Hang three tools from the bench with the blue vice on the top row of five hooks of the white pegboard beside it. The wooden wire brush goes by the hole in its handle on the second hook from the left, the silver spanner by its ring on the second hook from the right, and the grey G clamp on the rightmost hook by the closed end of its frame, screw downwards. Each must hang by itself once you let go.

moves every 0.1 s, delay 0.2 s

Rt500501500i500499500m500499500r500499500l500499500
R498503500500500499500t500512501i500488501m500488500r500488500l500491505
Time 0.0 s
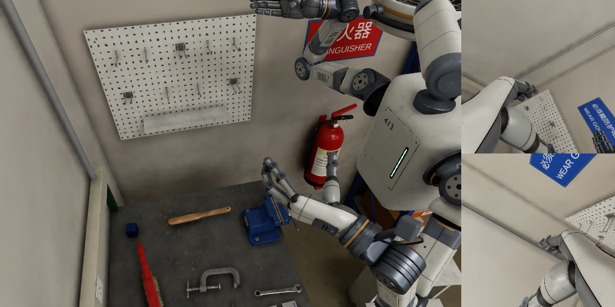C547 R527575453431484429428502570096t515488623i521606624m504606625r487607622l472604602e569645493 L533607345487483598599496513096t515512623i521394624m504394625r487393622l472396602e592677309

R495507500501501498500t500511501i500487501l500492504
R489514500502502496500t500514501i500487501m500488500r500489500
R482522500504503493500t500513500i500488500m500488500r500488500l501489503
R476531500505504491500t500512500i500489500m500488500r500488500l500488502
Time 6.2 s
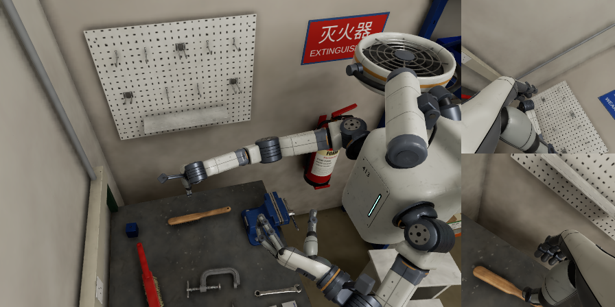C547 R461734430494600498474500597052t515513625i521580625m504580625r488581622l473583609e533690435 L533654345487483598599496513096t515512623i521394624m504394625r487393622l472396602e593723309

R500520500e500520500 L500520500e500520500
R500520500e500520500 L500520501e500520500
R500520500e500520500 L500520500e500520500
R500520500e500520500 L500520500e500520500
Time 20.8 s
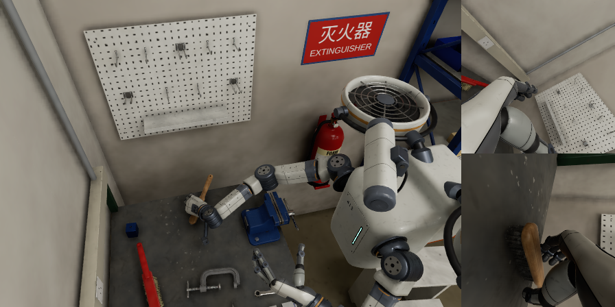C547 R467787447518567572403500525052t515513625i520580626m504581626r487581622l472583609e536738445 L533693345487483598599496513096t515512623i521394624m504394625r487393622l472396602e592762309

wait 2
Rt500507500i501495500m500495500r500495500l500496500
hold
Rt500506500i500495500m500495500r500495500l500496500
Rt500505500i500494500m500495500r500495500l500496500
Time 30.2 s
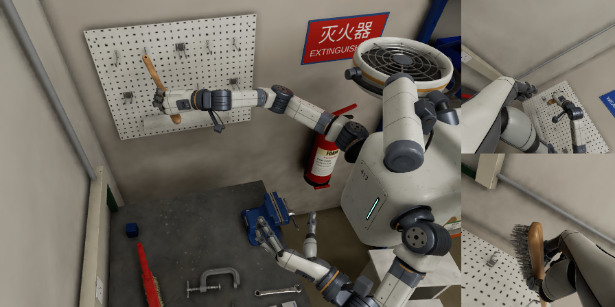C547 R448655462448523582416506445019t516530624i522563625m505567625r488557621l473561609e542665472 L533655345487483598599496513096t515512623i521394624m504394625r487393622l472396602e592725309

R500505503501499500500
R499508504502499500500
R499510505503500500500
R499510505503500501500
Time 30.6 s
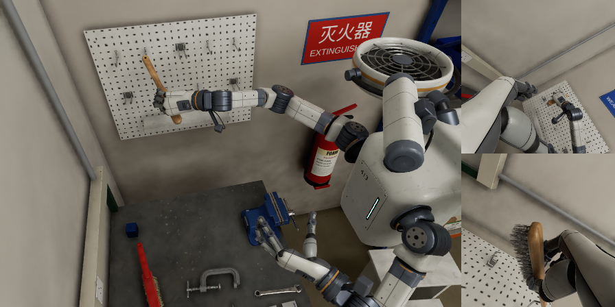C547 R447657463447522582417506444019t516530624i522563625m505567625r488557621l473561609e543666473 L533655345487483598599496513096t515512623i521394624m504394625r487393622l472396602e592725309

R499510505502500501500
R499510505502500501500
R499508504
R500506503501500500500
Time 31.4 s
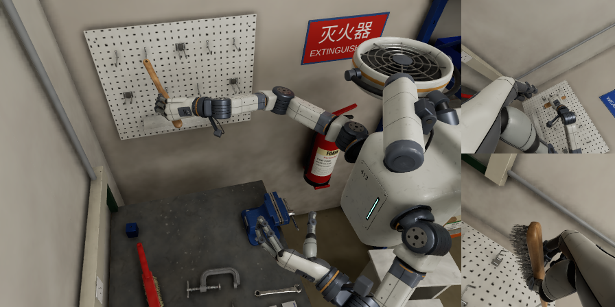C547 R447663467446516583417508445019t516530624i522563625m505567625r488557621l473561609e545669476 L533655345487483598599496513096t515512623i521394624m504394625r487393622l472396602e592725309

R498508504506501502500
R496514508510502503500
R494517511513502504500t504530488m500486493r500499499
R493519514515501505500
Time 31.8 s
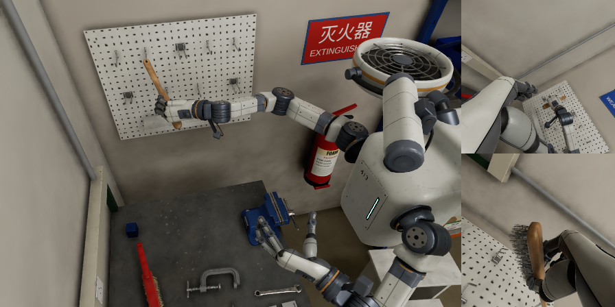C547 R446665468447510584416510446019t516530624i522563625m505567625r488557621l473561609e545670477 L533655345487483598599496513096t515512623i521394624m504394625r487393622l472396602e592725309

R493519515515501505500
R493518515514502505500
R493517516514502506500 L500500500
R492515516513501506500
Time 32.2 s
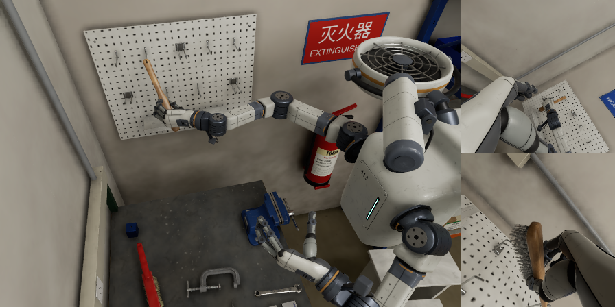C547 R443672475450487585414515452019t516530624i522563625m505566624r488556620l473561609e545675478 L533655345487483598599496513096t515512623i521394624m504394625r487393622l472396602e592725309

R492514517513500505500e500507499
R493512516512500504500e499505498
R494511516511501504500
R494508515509501503500
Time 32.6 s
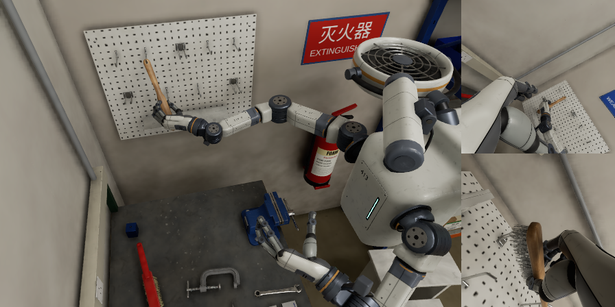C547 R439677482453466581412517456019t516530624i522563625m505566624r488556620l473561609e545679477 L533655345487483598599496513096t515512623i521394624m504394625r487393622l472396602e592725309

R495506514506500502500
R496505514505500502500
R496504513505500502500
R497503511504500501500
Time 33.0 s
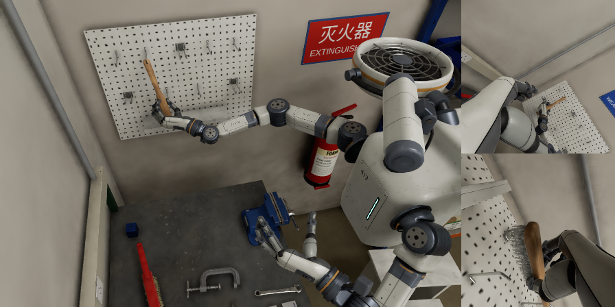C547 R437680488456453577410518459019t516530624i522563625m505566624r488556620l473561609e544682476 L533655345487483598599496513096t515512623i521394624m504394625r487393622l472396602e592725309

R498502507
R499501503500500500500
R500501501
Rt502530488i498481492
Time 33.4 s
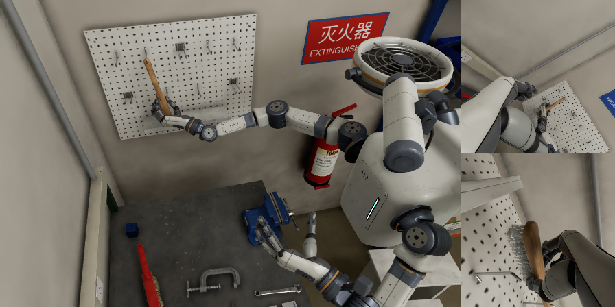C547 R436680492456449574410519460019t517530624i522563625m505566624r488556619l473561609e544684475 L533655345487483598599496513096t515512623i521394624m504394625r487393622l472396602e592725309

hold
R500501500500500500500t501523492i498485495m500490496
Rt501508498i499495499m500496499
Rt500499500i501501500m500501500r500501500l500501500
Rt500497500i501503500m500503500r500503500l500504500
Rt500496500i501505500m500505500r500505500l500506500
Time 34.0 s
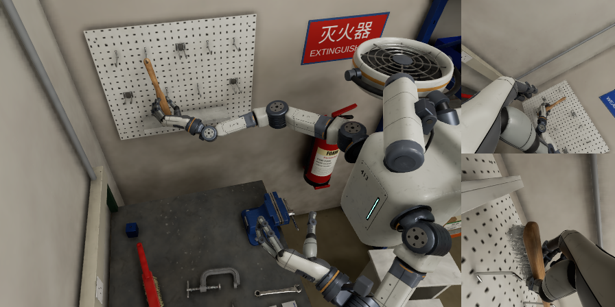C547 R436680492457448574410519460020t516529624i522563626m505566624r488556620l473561609e544684474 L533655345487483598599496513096t515512623i521394624m504394625r487393622l472396602e592725309

Rt500483499i500518499m500514500r500523501l498519500
Rt499484500i499517500m500516501r500521502l499516500
Rt499488500i498512499m500510500l500515499
Rt499497500i499503500m499502500r500507501l501506499
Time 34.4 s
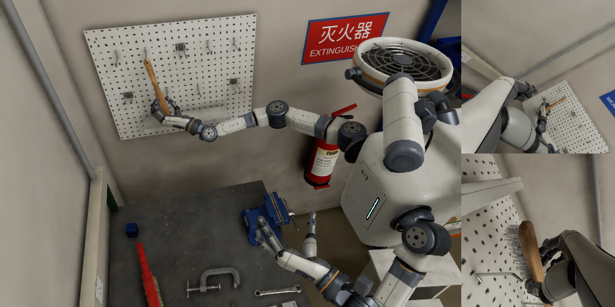C547 R436681492456449574410519460034t516523624i523571626m505573625r488564620l472570610e544684474 L533655345487483598599496513096t515512623i521394624m504394625r487393622l472396602e592725309

Rr500504500
hold
R501500498
R502502495
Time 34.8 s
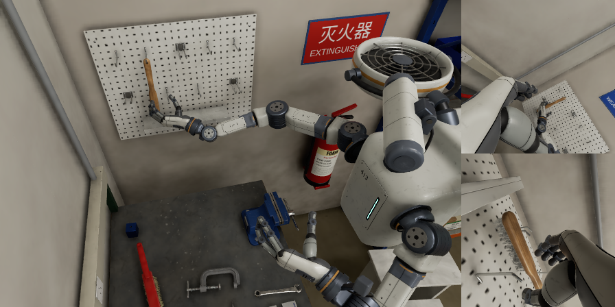C547 R436681492456449574410519460056t515512624i521582625m504583625r488581622l472584609e544684474 L533655345487483598599496513096t515512623i521394624m504394625r487393622l472396602e592725309

R505504488
R508506481
R510508475
R511509472
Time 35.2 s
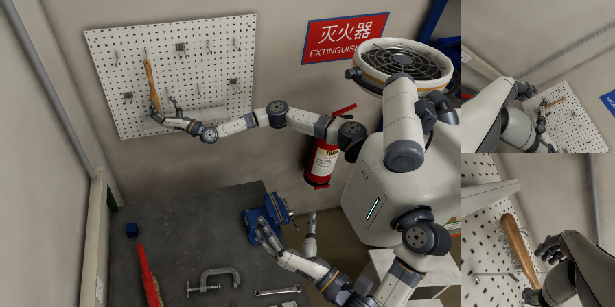C547 R437681489456448574410519460055t515512624i521582625m504582625r488582621l472584609e544684475 L533655345487483598599496513096t515512623i521394624m504394625r487393622l472396602e592725309

R509507477
R506504485
R503502493
hold
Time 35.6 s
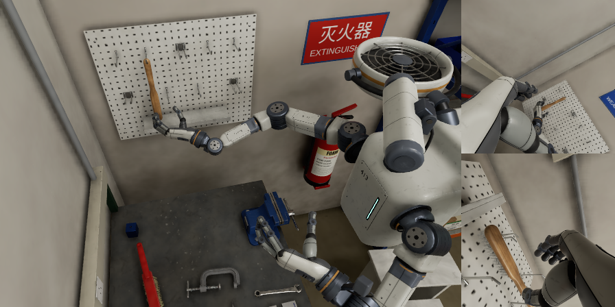C547 R441684479456449574410519460055t515512624i521582625m504582625r488582621l472584609e545686475 L533655345487483598599496513096t515512623i521394624m504394625r487393622l472396602e592725309

hold
hold
R500500500t500497501i499503501m500495499r500499500
Rt500490501i497511501m501479489r500485495l501493501
Rt500482500i495518499m502466471r501468480l504471494
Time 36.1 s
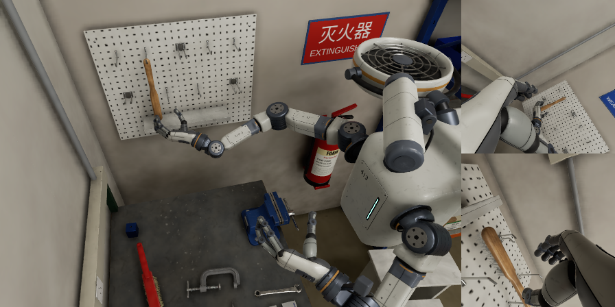C547 R442685477456448574410519460055t515512624i521582625m504582625r488582621l472584609e545686475 L533655345487483598599496513096t515512623i521394624m504394625r487393622l472396602e592725309

Rt500480498i495519497m502469456r502461458l507457474
Rm502484462r502474455l505465456
Rr501490471l503484461
Rl500498477
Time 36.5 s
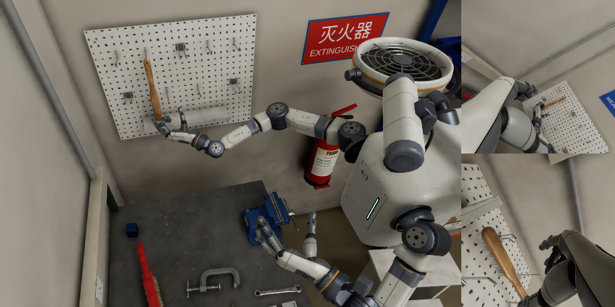C547 R442685477456448574410519460066t515492624i516603624m506545587r489543590l478545593e545686475 L533655345487483598599496513096t515512623i521394624m504394625r487393622l472396602e592725309

Rr500500497l500501492
Rr500500498l500501497
Rr500500498
Rr500500498l500500499
Rr500500498
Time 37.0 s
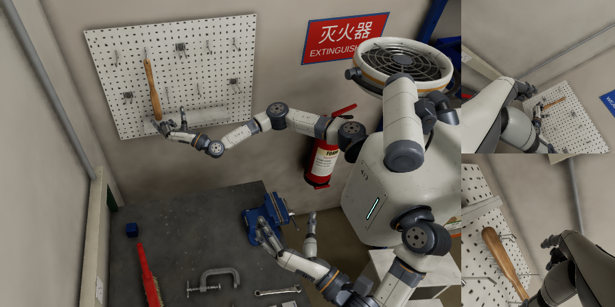C547 R442685477456448574410519460071t515488623i515606623m506544575r490539569l479539560e545686475 L533655345487483598599496513096t515512623i521394624m504394625r487393622l472396602e592725309

hold
Rr500500498
Rr500501499
Rr500501499
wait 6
R500504496499500498500t500508502i499492502
R500509491497500496500t500516500i499482497
R500516483495499493500t500516498i500483496e497499496
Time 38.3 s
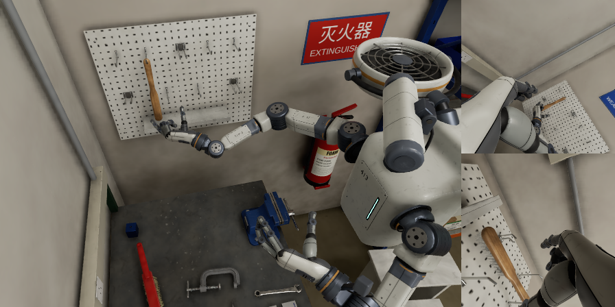C547 R442685477456449574410519460071t515488623i515605624m506544575r490540566l478539560e545686475 L533655345487483598599496513096t515512623i521394624m504394625r487393622l472396602e592725309

R501522477493497490500t500511494i500487489e495499495
R503527471491497488500t501510488i502488485
R505532468490497486500t501510485i501489488
R507534466490497485500t501512488i501490494
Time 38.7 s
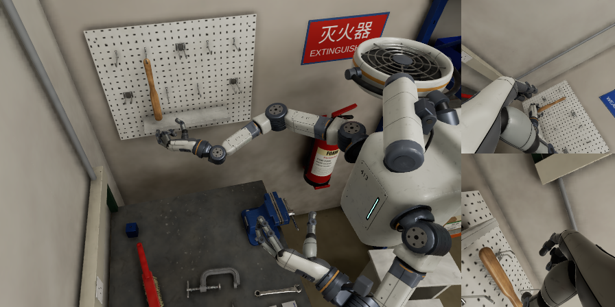C547 R442694468449461577414526456042t515507620i515583617m506544575r490540566l478539560e544686474 L533655345487483598599496513096t515512623i521394624m504394625r487393622l472396602e592725309

R510533466490497485500t501512494i501491499
R513534465490497485500t501510498i501495500
R516535466490496484500t500503500i500496500
R518534466491496484500i500498500e496502493
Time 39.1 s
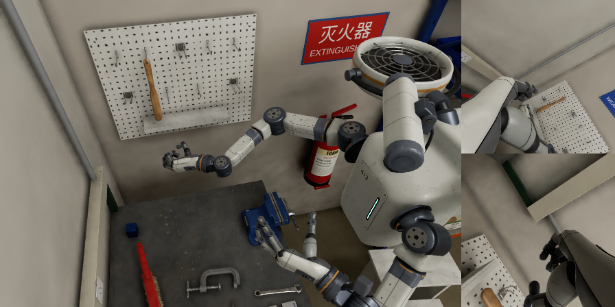C547 R446710453439486578424537447020t517521607i517570608m506544575r490540566l478539560e542688470 L533655345487483598599496513096t515512623i521394624m504394625r487393622l472396602e592725309

R520533467491497485500t500499500
R521531468491497486500t501503500
R523532468492497486500t500502499i500497499m500500499r500500499l501500499
R524531468492496486500t500502500i500499500m500499500l501500500
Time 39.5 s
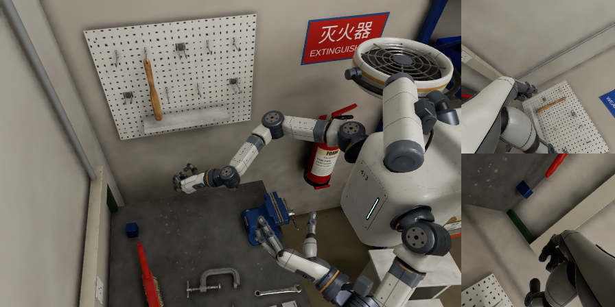C547 R453726438434511574437546437017t517523607i517568608m506544574r490540566l478539560e540690467 L533655345487483598599496513096t515512623i521394624m504394625r487393622l472396602e592725309

R526530468492496486500t500502499i500497499m500500499l500500499
R528530469492496486500t500501500i500501500m500500501l500500501
R529529469492496486500
R530529470492497486500m500500501e499507492
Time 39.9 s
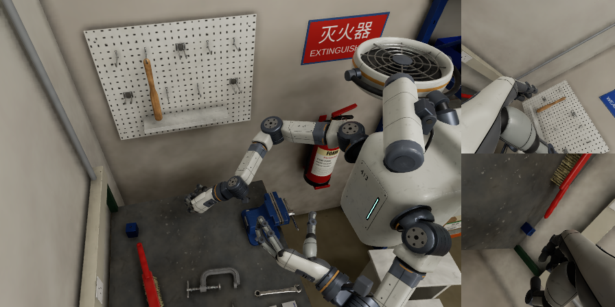C547 R465740424435534568451550428013t517526606i517566607m506543574r490540566l479539559e540694464 L533655345487483598599496513096t515512623i521394624m504394625r487393622l472396602e592725309

R531528469491497486500e498505491
R532527470491496486500e500509492
R533526470492496486500e501511492
R535525470492496487500
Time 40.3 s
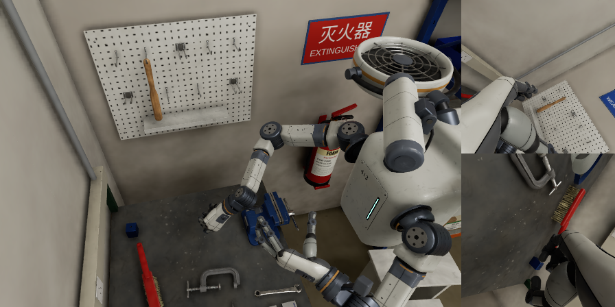C547 R478754410441555559466549420014t517526606i517567607m506543575r490540566l479539560e539697460 L533655345487483598599496513096t515512623i521394624m504394625r487393622l472396602e592725309

R535524469491496487500
R536523470491496486500
R536522471491496486500
R537521471491496487500
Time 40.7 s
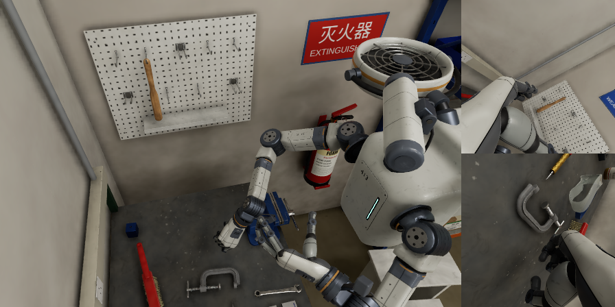C547 R494766396450573547480544412014t517526606i517567607m506543575r490540566l479539560e540702457 L533655345487483598599496513096t515512623i521394624m504394625r487393622l472396602e592725309

R537519471491496487500
R538517471491496487500
R538516472490496487500
R539515472489496487500
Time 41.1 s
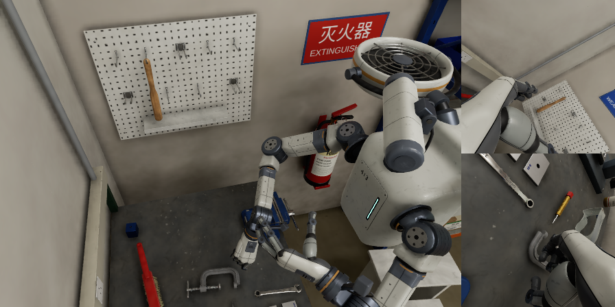C547 R511775383464587534494534406014t517526606i517567607m506543575r490540566l479539560e542708453 L533655345487483598599496513096t515512623i521394624m504394625r487393622l472396602e592725309

R539514472489496487500
R540512472489496486500e505511491
R539510473489496486500
R535507475490496488500
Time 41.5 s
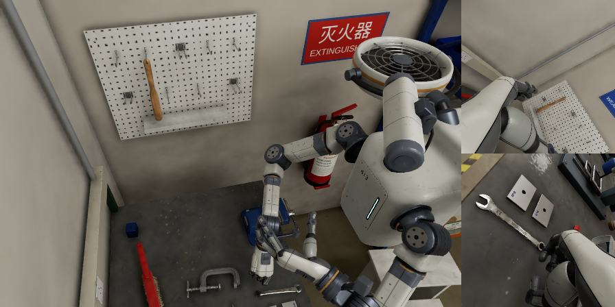C547 R526781372478595520504522402014t517526606i517567607m506543575r490540566l479539560e545714449 L533655345487483598599496513096t515512623i521394624m504394625r487393622l472396602e592725309

R530505479491497490500
R522504485493498492500
R513502491495499495500
R506501496
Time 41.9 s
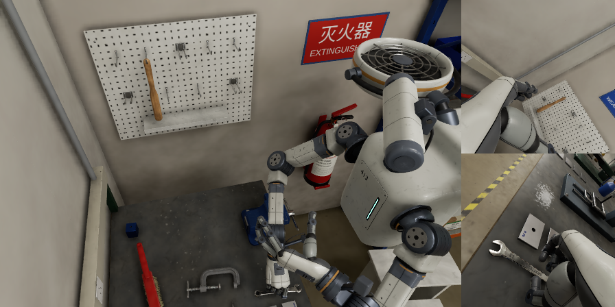C547 R544786359497600504513504401014t517526606i517567607m506543575r490540566l479539560e548719445 L533655345487483598599496513096t515512623i521394624m504394625r487393622l472396602e592725309

hold
R500500500
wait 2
R499502500
R498505501
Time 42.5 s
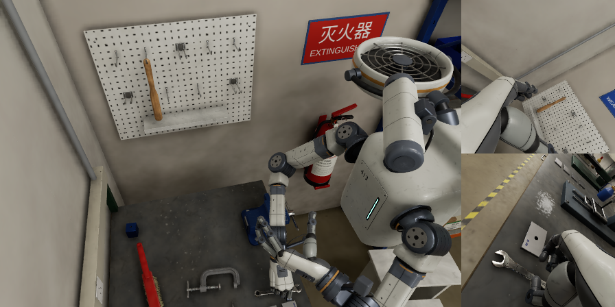C547 R546786358500600500514500401014t517526606i517567607m506543575r490540566l479539560e549720445 L533655345487483598599496513096t515512623i521394624m504394625r487393622l472396602e592725309

R498506501
R498505501
R498505501499501500500
R498505501
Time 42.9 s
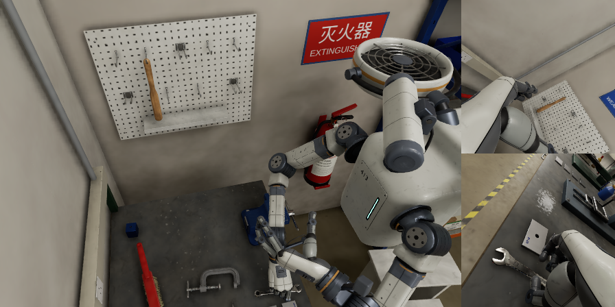C547 R546788358500600501514501401014t517526606i517567607m506543575r490540566l479539560e549721445 L533655345487483598599496513096t515512623i521394624m504394625r487393622l472396602e592725309

R498505501
R499505501
R499506501
R499506501
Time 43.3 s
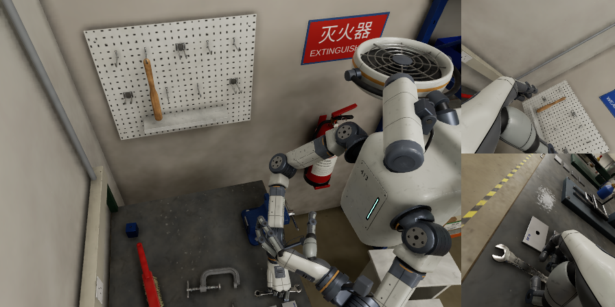C547 R545790358500600500513500401014t517526606i517567607m506543575r490540566l479539560e550721445 L533655345487483598599496513096t515512623i521394624m504394625r487393622l472396602e592725309

R499505500
R500505500
R500506500
R500506500
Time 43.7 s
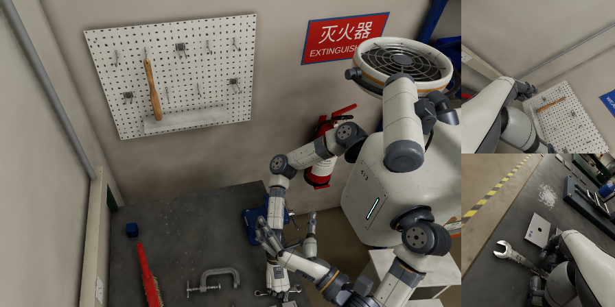C547 R544793359500600500513500401014t517526606i517567607m506543575r490540566l479539560e550722444 L533655345487483598599496513096t515512623i521394624m504394625r487393622l472396602e592725309

R500506500
R500505500
R500505500
R500506500
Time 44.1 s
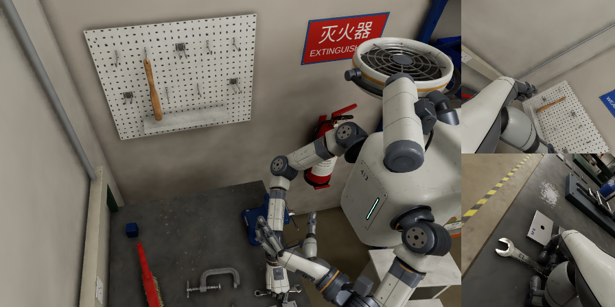C547 R544795359500600500513500401014t517526606i517567607m506543575r490540566l479539560e551723443 L533655345487483598599496513096t515512623i521394624m504394625r487393622l472396602e592725309

R500500500
Ri499501501
hold
R500500501
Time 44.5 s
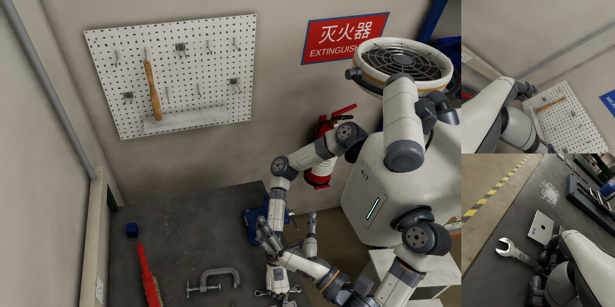C547 R544795359500600500513500401013t517527606i518567607m506543575r490540566l479539560e551723443 L533655345487483598599496513096t515512623i521394624m504394625r487393622l472396602e592725309

Ri500501501
hold
Rt501505500i501495500
hold
Ri500495500
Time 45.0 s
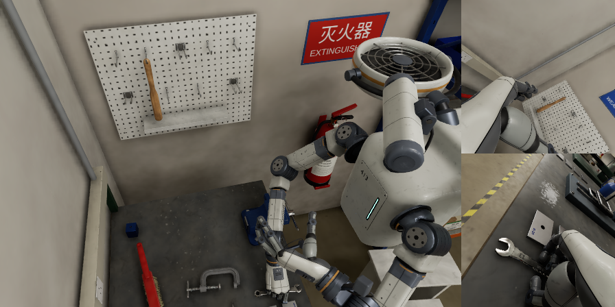C547 R544795359500600500513500401014t517527606i517567608m506543575r490540566l479539560e551723443 L533655345487483598599496513096t515512623i521394624m504394625r487393622l472396602e592725309

Rt500502500i500495500
Ri500495500
R500501500t500501500i501495500
Rt500503500i501495500
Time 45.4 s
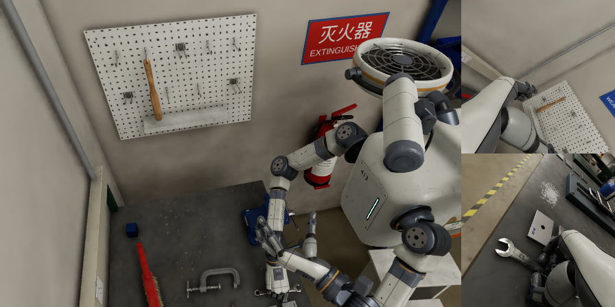C547 R544795359500600500513500401005t518532606i518561608m506543574r490540566l479539560e551723443 L533655345487483598599496513096t515512623i521394624m504394625r487393622l472396602e592725309

Rt500504500i501495500
Rt500500499i500499500l500500499
Rt500502498i500498498m500500498r500500499l500501498
Rt500503498m500500497r500500497l501500497
Rt500504498i500496498m500500497l501501497
Rt500503499m500500497r500500497
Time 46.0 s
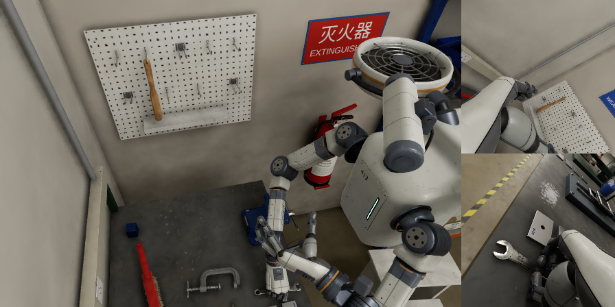C547 R544795359500600500513500401002t518533606i519557607m506544573r490540565l478539559e551723443 L533655345487483598599496513096t515512623i521394624m504394625r487393622l472396602e592725309

Rm500500497r500500497l501500498
Rm500500497l500500498
Rm500500497r500500497l500500498
hold
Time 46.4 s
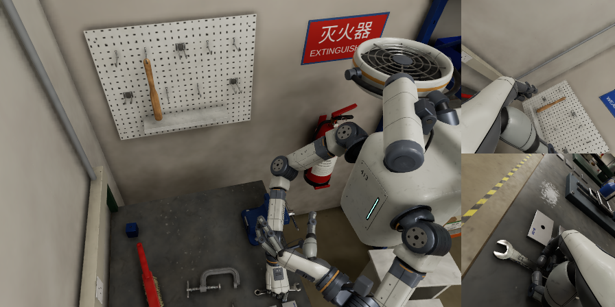C547 R544795359500600500513500401002t518534606i518557607m506544569r490540561l479540556e551723443 L533655345487483598599496513096t515512623i521394624m504394625r487393622l472396602e592725309

R500500500m500500497r500501498l500501498
R500499500
R500497500
R500493500i501496498m500501499r500501499l500501499
R500486500
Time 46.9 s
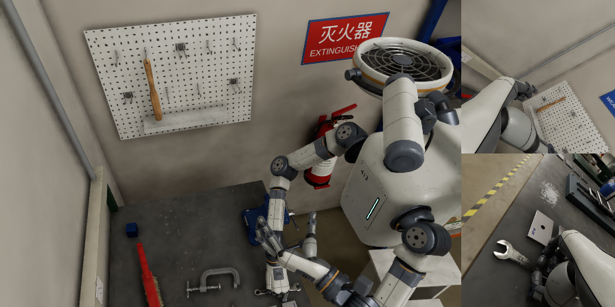C547 R544795359500600500513500401001t518534606i518558608m506544566r490541558l478541553e551723443 L533655345487483598599496513096t515512623i521394624m504394625r487393622l472396602e592725309

R500479500
R498472502500501500500
R496467508501502500500
R495465515502502501500
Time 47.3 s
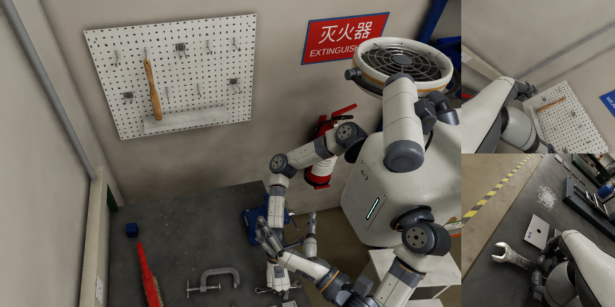C547 R544790359500600500513500401002t518534606i519557607m506545565r490541558l478542552e550721445 L533655345487483598599496513096t515512623i521394624m504394625r487393622l472396602e592725309

R491465523503503502500
R489465530504504503500
R488465534505504503500
R487465536505504503500
